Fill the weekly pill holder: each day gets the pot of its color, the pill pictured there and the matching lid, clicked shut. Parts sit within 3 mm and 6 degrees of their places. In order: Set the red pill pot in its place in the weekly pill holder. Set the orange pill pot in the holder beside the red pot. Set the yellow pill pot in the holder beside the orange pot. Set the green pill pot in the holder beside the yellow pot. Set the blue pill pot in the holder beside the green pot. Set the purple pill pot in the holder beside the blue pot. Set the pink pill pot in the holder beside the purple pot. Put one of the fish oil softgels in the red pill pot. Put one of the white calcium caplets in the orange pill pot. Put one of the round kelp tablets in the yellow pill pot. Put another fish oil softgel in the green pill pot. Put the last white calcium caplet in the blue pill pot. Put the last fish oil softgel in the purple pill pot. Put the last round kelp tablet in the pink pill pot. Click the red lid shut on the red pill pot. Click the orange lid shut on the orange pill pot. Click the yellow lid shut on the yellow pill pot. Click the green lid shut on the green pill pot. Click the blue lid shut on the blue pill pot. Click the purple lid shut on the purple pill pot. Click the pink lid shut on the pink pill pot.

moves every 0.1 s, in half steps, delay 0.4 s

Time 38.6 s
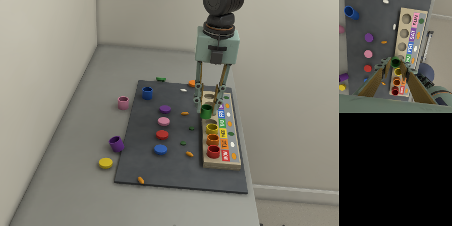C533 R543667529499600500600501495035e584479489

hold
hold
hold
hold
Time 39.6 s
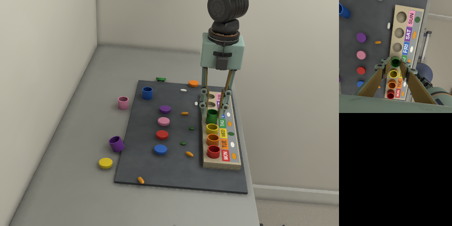C533 R546671529500600500600500495035e583481491

R500510500
R500510500
R500510500
R500506500
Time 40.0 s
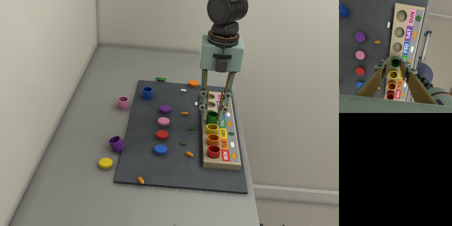C533 R546672529500600500600500495035e581482492

R500504500
hold
hold
hold
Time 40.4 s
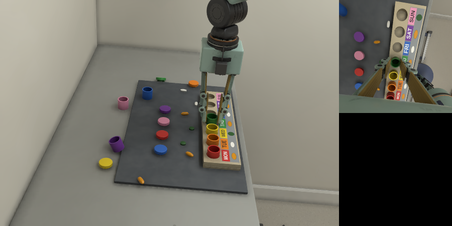C533 R546675529500600500600500495035e580483494

R500500500500500500514
hold
hold
hold
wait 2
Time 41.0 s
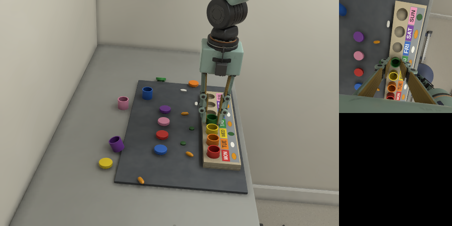C533 R546675529500600500600500495035e580483494

R500490500
R500474500
R488460509
R465454527
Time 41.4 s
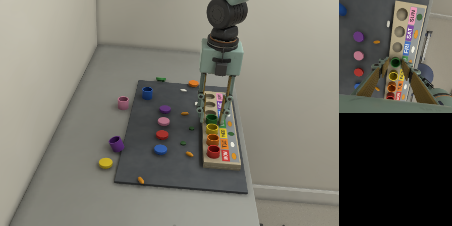C533 R546675529500600500600500495050e580483494

R445462543
R432476554
R425488559
R424494559
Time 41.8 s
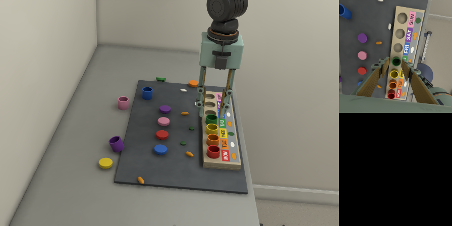C533 R544669531500600500600500495050e582480491

R425498559
R426500561
R426502561
R425504559
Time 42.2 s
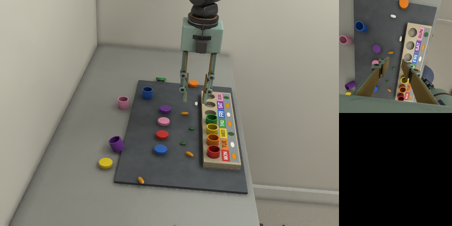C533 R530664542501600499600499495050e579483493

R424508559
R425510559
R427514558
R430522555
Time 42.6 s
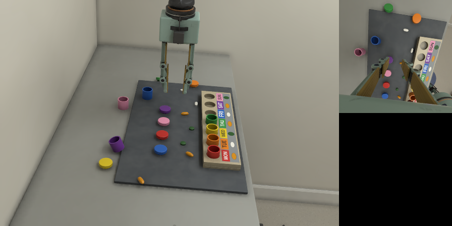C533 R514663555502600499600498495050e571491499

R447526542
R470526523
R490520508
R498514501
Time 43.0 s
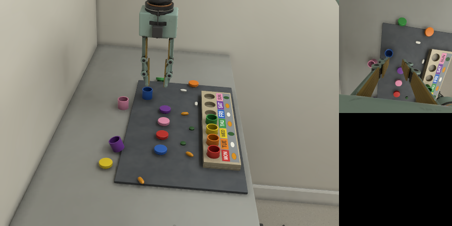C533 R498666568502600498600498495050e562502506

R499508498
hold
R500502500
hold
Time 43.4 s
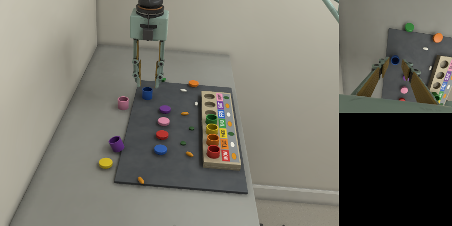C533 R492671572501600499600499495050e557510510

hold
R500508500
R500516500
R500522500
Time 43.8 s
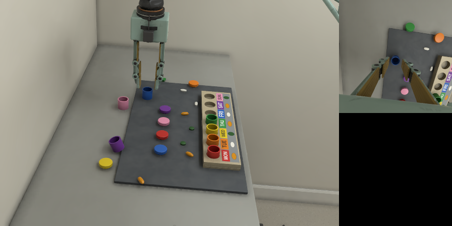C533 R492671572500600500600500495050e557510510

R500522500
R500520500
R500516500
hold
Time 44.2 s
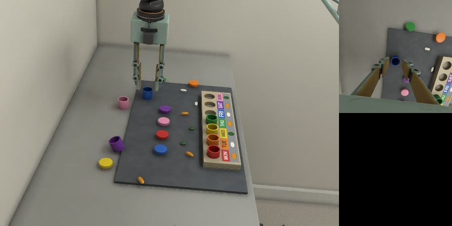C533 R492674572500600500600500495050e557511511

hold
R500498500500500500480
R500500500
hold
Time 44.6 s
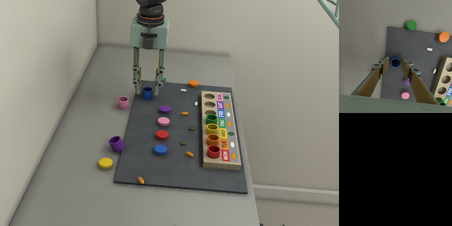C533 R493677572500600500600500495050e555513512

hold
hold
hold
R500496500
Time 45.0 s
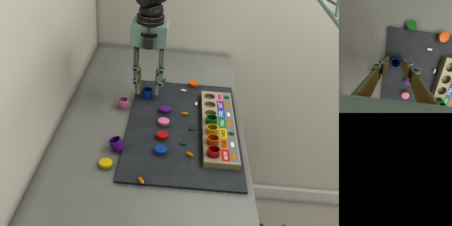C533 R493677572500600500600500495047e555513512

R502482499500500500492
R507468495
R534458481
R561458468500500500500
R579464459
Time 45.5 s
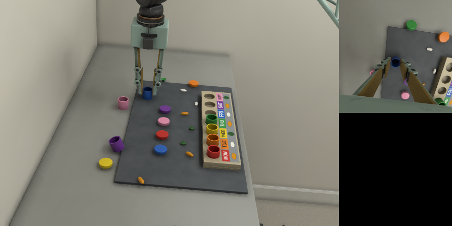C533 R493677572500600500600500495036e556513512

R582476458
R586486456
R588488456
R586492454
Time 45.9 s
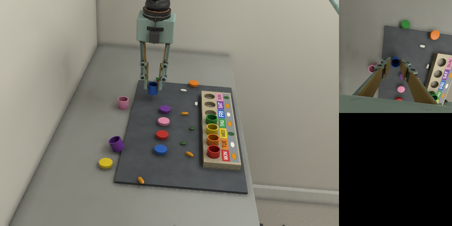C533 R499669568500600501600501495036e562504507

R586498454
R586500456
R586504456
R582512456
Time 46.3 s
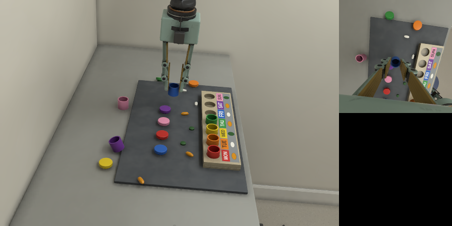C533 R515665560498600501600502495036e573492502

R573518461
R547522477
R522522490
R506518498
